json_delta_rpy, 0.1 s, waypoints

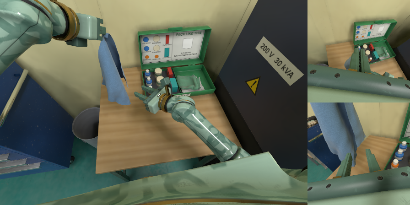R 476 -33 222, 74 61 -28, 64 -77 -2, 35. L 533 59 464, 73 -40 -56, -48 -88 -1, 2. Base. Head -11 56. Camera 105 -14 687, 55 -11 -83, -20 -98 0

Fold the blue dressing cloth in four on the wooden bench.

{"right": {"position": {"x": 14.5, "y": 7.0, "z": -4.8}, "rotation": {"roll": 0.7, "pitch": -1.0, "yaw": 4.6}, "grip": 0.30}, "left": {"position": {"x": -0.1, "y": 0.2, "z": 0.0}, "grip": 0.04}, "base": {"forward": -0.4, "left": -0.4, "turn_left": 0.1}, "head": {"pan": 1.0, "tilt": -0.1}}
